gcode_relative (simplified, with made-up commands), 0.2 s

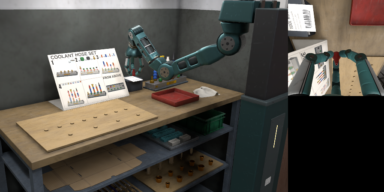R 617 116 152, 0 0 -100, -87 49 0, 18, tips 0 -16 151, 16 9 151, -15 9 152. Base. Camera -671 1140 548, 72 -62 -31, -65 -76 2

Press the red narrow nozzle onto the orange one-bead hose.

G91 G1 X0.0 Y0.0 Z0.0 A0.0 B0.0 C0.0 S3.6
M100 (base) 0.0 0.0 -6.1
